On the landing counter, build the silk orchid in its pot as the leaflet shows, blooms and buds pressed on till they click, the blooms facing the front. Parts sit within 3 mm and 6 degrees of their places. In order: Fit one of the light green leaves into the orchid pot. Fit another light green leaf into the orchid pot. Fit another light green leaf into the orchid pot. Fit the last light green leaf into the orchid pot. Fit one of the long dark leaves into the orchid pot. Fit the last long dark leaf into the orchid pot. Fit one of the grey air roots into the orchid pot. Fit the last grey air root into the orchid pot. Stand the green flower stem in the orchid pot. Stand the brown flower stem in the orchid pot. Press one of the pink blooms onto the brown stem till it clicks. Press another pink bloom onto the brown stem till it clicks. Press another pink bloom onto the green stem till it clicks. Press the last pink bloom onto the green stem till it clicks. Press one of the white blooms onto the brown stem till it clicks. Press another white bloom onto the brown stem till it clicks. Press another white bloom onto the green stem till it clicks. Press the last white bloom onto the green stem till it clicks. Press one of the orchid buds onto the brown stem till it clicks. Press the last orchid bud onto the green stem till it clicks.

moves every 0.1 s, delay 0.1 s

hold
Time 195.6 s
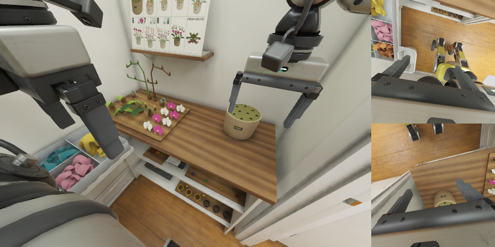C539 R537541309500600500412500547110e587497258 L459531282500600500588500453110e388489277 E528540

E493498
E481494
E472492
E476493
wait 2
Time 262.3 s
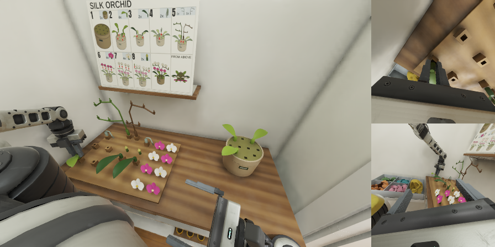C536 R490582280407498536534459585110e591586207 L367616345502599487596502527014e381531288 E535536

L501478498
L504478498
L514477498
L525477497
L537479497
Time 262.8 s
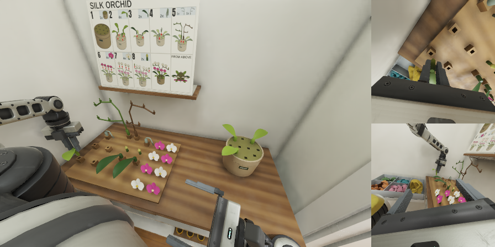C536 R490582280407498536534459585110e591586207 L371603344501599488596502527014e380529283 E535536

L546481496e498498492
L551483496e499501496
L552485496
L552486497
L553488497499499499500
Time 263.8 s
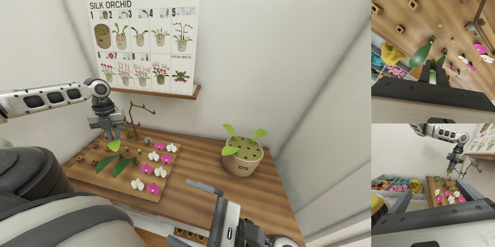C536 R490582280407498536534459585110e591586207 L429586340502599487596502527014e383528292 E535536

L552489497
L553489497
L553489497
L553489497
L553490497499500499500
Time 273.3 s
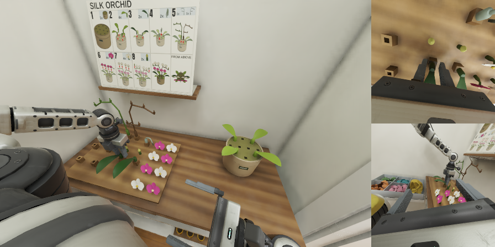C536 R490582280407498536534459585110e591586207 L419616346501600504597500476030e383527291 E535536

hold
hold
L500499500500500500470
hold
hold
hold
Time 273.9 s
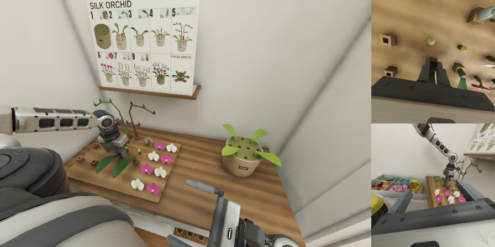C536 R490582280407498536534459585110e591586207 L418617346501600504597500476014e383527291 E535536

hold
hold
L500492500
L500483500
L502479499
L505478498500502500500
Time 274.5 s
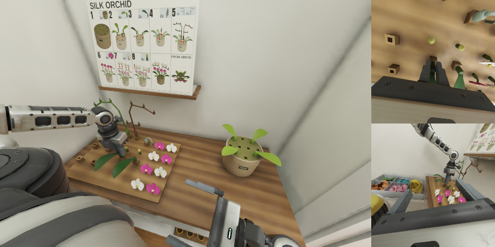C536 R490582280407498536534459585110e591586207 L418612346501600504597500476014e382527290 E535536

L515476497500507500500
L526475496500512501500
L537477497499515501500
L545480498499517500500
L549484498499518500500
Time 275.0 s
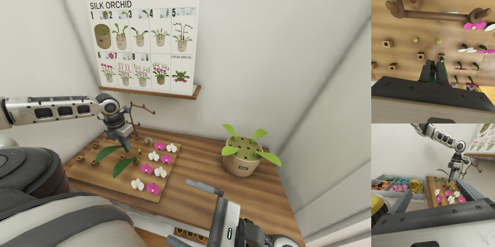C536 R490582280407498536534459585110e591586207 L432599345501600504591501457014e383527291 E535536

L551487497500518501500
L552490496500518501500
L552491495500518500500
L552491494499518500500
L551491492499518500500
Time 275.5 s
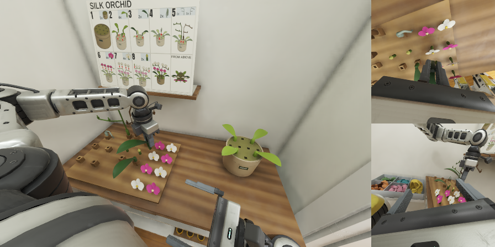C536 R490582280407498536534459585110e591586207 L463592342501600503568501427014e396532312 E535536

L551491492500518500500e536504533
L551491492500518500500e541501532
L551491492500518500500
L551492493500518500500
L552492495499518500500
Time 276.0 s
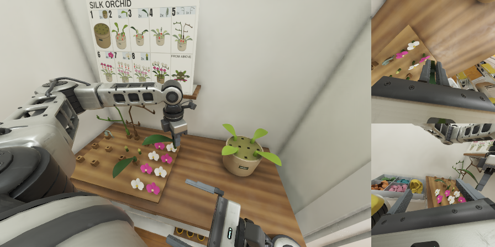C536 R490581280407498536534459585110e591586208 L488587338501600502542501409014e413533326 E535536

L552492497499518500500
L552493500500518500500
L552495503500518500500
L552496506500518500500e550497506
Re498499498 L551497509500518500500e551495502
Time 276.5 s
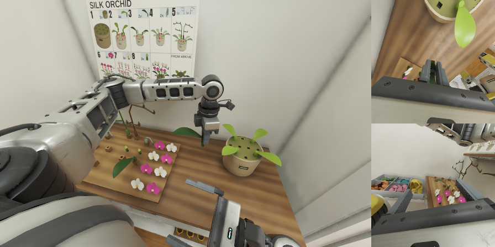C536 R490582280407498536534459585110e591586207 L519584339500600500506500400014e447533336 E535536

L550499511501518499500e550495499
L549503512501517499500
L542506512500514499500
L532509510500510500500
L519511507501506500500
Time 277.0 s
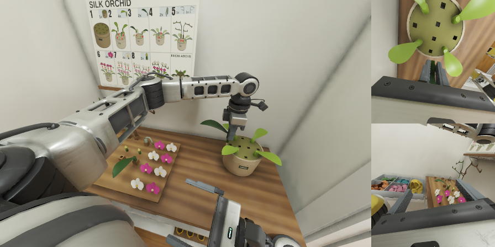C536 R490581280407498536534459585110e591586208 L543585345500600500478500403014e472532333 E535536

L509510504
L502506502500500499500
hold
hold
hold
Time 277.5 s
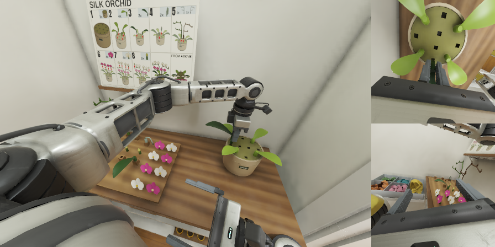C536 R490581280407498536534459585110e591586208 L545588346501600500476500403014e474534333 E535536

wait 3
L501503500
L501506500
L501508499
L500508499
L500511500
L500513501
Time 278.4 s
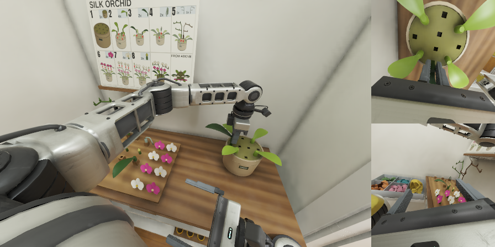C536 R490581280407498536534459585110e591586208 L546591345501600500476500403014e474535332 E535536

L500513500
L500510500
hold
L500502500
L500502500500499501500
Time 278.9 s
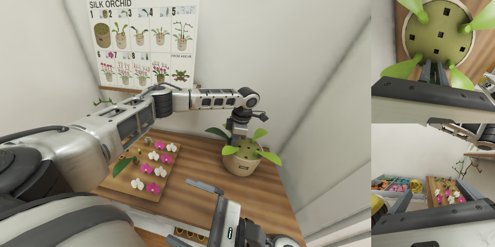C536 R490581280407498536534458585110e591586208 L546596346501600500476500403014e475538332 E535536

hold
L500502500500500500500
hold
L500502500500500500511
hold
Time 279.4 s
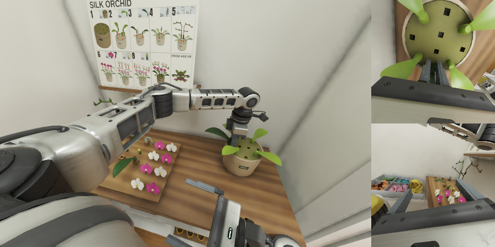C536 R490581280407498536534459585110e591586208 L546596345501600500476500403014e475538332 E535536

hold
hold
hold
hold
L500490500
L498480499
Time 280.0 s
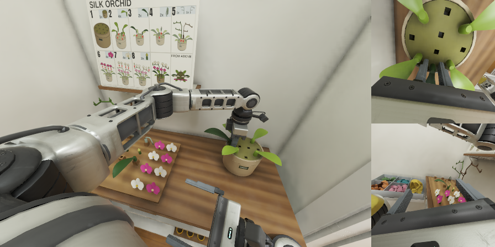C536 R490581280407498536534459585110e591586208 L546596345500600500476500403025e475538332 E535536

L493472496500497500500
L486470494499494500500e484485505
Re499499499 L476470491499489500500e475484507
L465474488499485501500
L456481488498483502500
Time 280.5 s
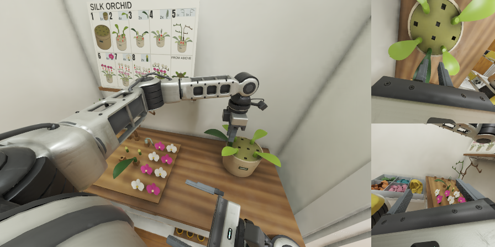C536 R490582280407498536534459585110e590586207 L538582342500600500489500401025e468532335 E535536

L451484489498483502500
L447491489498482502500
L446496491498482502505
L446502494497482502500
L446506497498482502500
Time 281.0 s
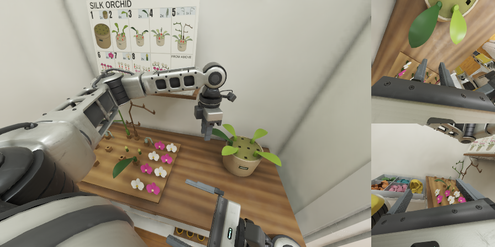C536 R490581280407498536534459585110e591586207 L507576336498600496525497403030e437530335 E535536

L446510499498481502500e448500486
L446513501498481502500
L447514504498482502500
L448516505498482503500
L449517506499482503500
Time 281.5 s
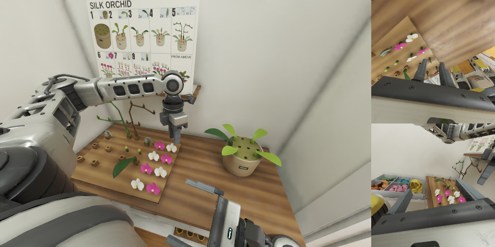C536 R490582280407498536534459585110e591586207 L478583337497600492557495418030e410532324 E535536

L449518507499482503500
L449518508499483503500
L450519509499483503500
L452522509499482503500
L454524508499482503500
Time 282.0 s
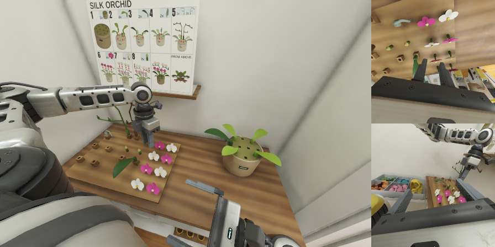C536 R490582280407498536534459585110e591586207 L451593341495599489581497442030e393531309 E535536

L462526506500484503500
L472527504500487503500
L483521502500492502500
L492514500
L497507499500499500500
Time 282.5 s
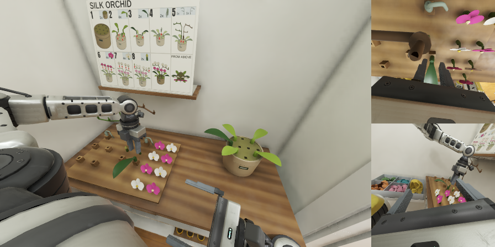C536 R490582280407498536534459585110e591586207 L437605343494599487591500459030e390530304 E535536

L500502500
hold
hold
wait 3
L499508499
L499517498501500501500
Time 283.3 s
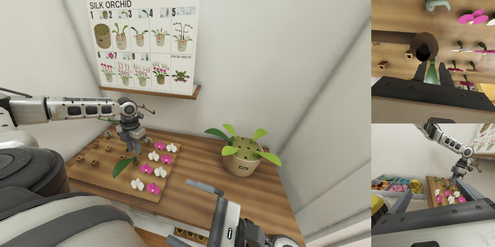C536 R490582280407498536534459585110e591586207 L437606343494599487591500459030e389530304 E535536

L499520497
L499518498
L499514498
L499509499
hold
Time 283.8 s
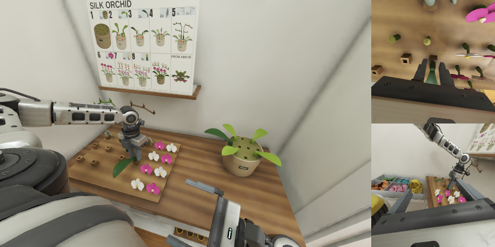C536 R490582280407498536534459585110e591586207 L437615342493599488591501459030e391531305 E535536

L500501500
L500500500500500500470
hold
hold
hold
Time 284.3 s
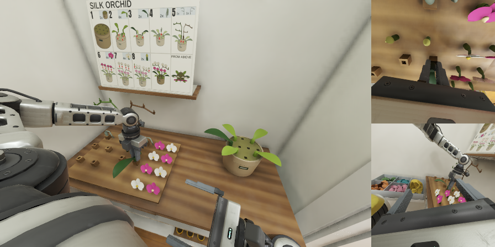C536 R490582280407498536534459585110e591586207 L437616341493599488591501459014e391531305 E535536

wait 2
L500491500
L500481499
L502475498500499500500
L506472498500497500500
L517467498500492499500
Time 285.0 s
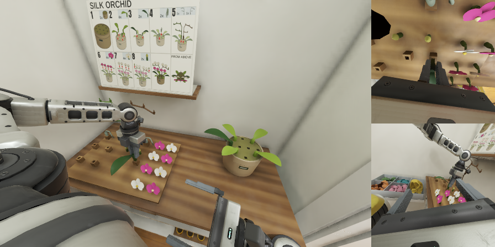C536 R490582280407498536534459585110e591586207 L437608341494599488592501461014e389530303 E535536

L528463499501487499500
L539464500501484500500
L545469501501482500500
L549474501500481500500
Re500500500 L551477501500481499500e529501531
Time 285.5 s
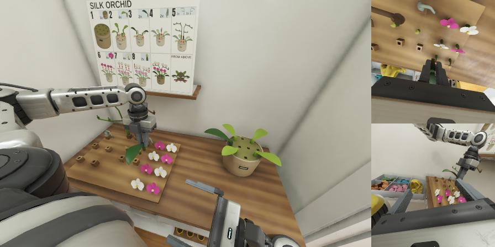C536 R490582280407498536534459585110e591586207 L453591341497599489599501483014e394531309 E535536

L553479500501481499500
L554480498501481499500
L554484495500481499500
L554485494500481499500
L554487493500481499500
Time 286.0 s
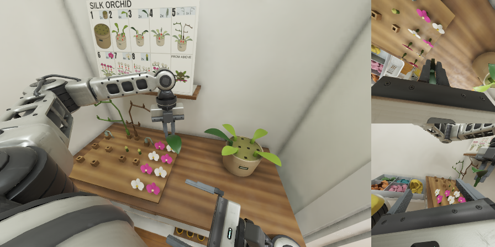C536 R490581280407498536534459585110e591586207 L482579340501599490598501519014e412531325 E535536

L555488491500481499500
L555491491500482499500e544494514
L555493492500482498500
L556495493499481498500
L556498495499481499500
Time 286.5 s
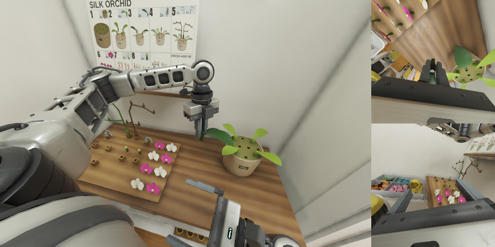C536 R490581280407498536534459585110e591586208 L515573336507599491584499555014e443528336 E535536

L556501498499481499500
L556504501499481498500
L556508504499481498500
L555511507499482499500e549501490
L554514509499482499500e549502486
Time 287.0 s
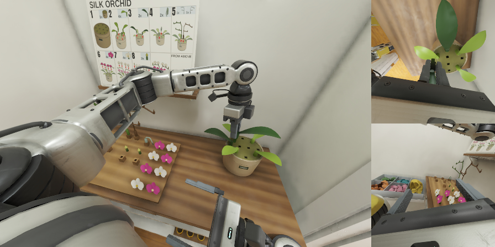C536 R490581280407498536534459585110e591586208 L543574335511599491562500579014e466529335 E535536

L551517509499483498500e547506483
L542521508500489498500e540508482
L532521507501494498500
L519518504
L508515502
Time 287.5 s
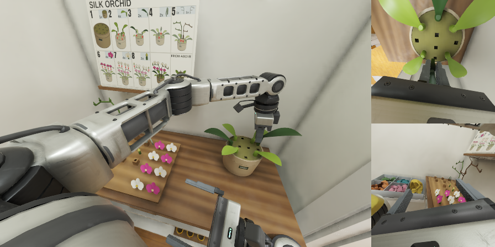C536 R490581280407498536534459585110e591586208 L568583339515599492541501591014e490531326 E535536

L502509501
hold
hold
hold
hold
